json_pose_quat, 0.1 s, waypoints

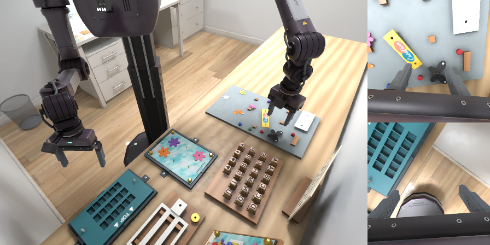R 519 -104 110, 17 -6 -98, -1 -100 6, 110. L 320 580 77, 0 0 -100, 80 60 0, 62. Base. Camera 876 243 646, -69 -4 -72, 0 100 -5
{"right": {"position": [0.519, -0.104, 0.110], "rotation": [0.028, 0.996, -0.001, 0.086], "gripper": 0.110}, "left": {"position": [0.320, 0.580, 0.077], "rotation": [0.000, 0.448, 0.894, -0.002], "gripper": 0.062}, "base": [0.000, 0.000, 0.000]}

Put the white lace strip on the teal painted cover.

{"right": {"rotation": [0.026, 0.996, -0.001, 0.080]}, "left": {"position": [0.300, 0.681, 0.077], "rotation": [0.003, 0.400, 0.916, 0.001]}, "base": [0.000, 0.000, -0.001]}
